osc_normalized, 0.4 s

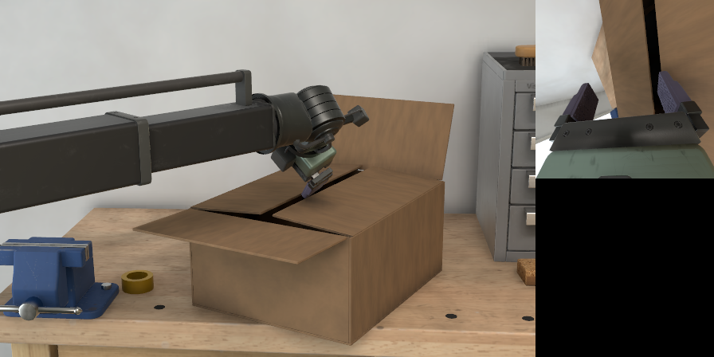R 738 -477 239, 77 26 -59, -32 -64 -70, 94. Camera -601 -600 569, 96 12 -26, 12 -99 -2

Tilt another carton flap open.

[0.045, 0.088, -0.079, -0.189, 0.101, -0.002, -1.00]
